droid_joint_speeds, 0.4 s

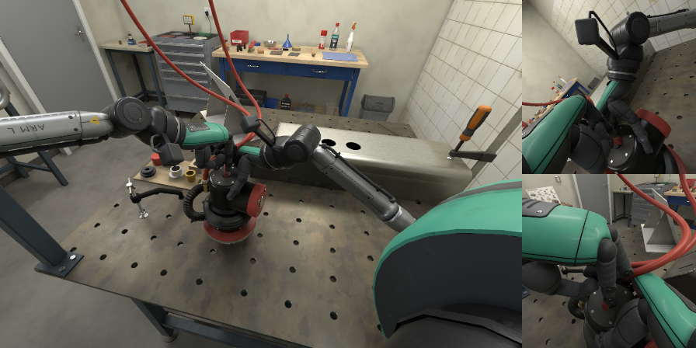R joints 8 45 -3 125 52 -66 57, 473 -192 199, 11 63 -77, 97 -23 -4, 77, tips 9 4 124, 22 95 125, 2 98 126, -14 97 121, -27 88 110. L joints 106 10 -109 82 -46 26 145, 465 -197 252, 5 -28 -96, -12 95 -29, 0, tips 21 -44 80, 18 -48 125, 6 -45 76, -10 -40 66, -22 -38 60. Torso joints 345. Base. Head -32 38. Camera 92 -47 563, 64 -42 -64, -53 -85 2

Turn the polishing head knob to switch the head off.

[0.00, 0.00, 0.00, 0.00, 0.00, 0.00, 0.00, 0.35, 0.000, 0.000, 0.000, 0.000, 0.000, 0.000, 0.000, 0.000, 0.000, 0.000, 0.000, 0.000, 0.000, 0.000, 0.000, 0.15, -0.04, -0.01, 0.06, 0.02, -0.01, 0.14, 1.00, 0.000, 0.000, 0.000, -0.001, -0.002, 0.001, 0.003, 0.001, -0.001, 0.000, 0.000, 0.000, 0.000, 0.000, 0.000, 0.000, 0.000, 0.000, 0.000, 0.00, 0.00]
